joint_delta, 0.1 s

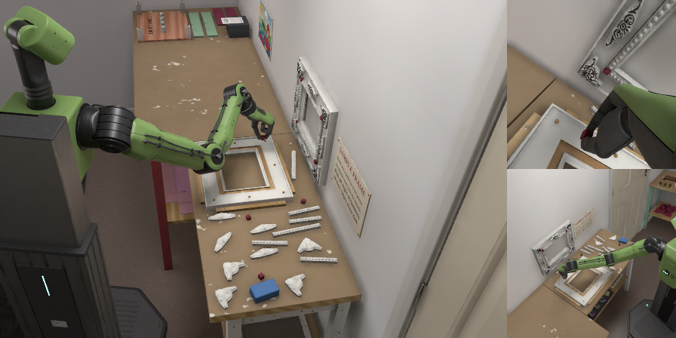R joints 32 40 76 -95 59, 532 -577 83, -2 -1 -100, 22 -98 1, 3, tips 16 35 124, 16 59 125, 7 45 62, -10 43 55. Torso joints 646. Base. Camera -963 -610 1171, 77 3 -64, 7 -100 3

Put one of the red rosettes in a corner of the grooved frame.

R496497497510503497t501508498i501493498m500500500r500500500 B500500500
